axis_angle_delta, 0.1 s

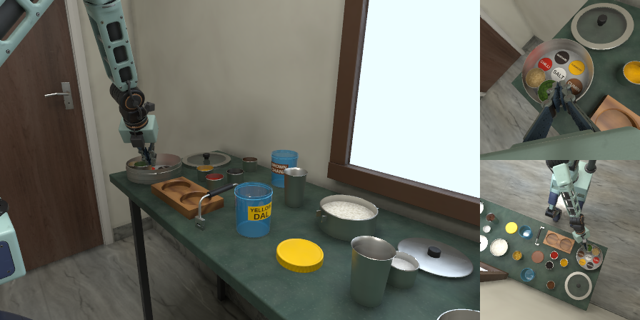R 505 286 73, 38 44 -82, 76 -65 0, 3. Camera 76 -593 375, 66 69 -31, 72 -69 0

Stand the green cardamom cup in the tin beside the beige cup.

position: 0.0 0.0 -1.3; rotation: 0.05 -0.37 -0.93 0.1; gripper: 0.0
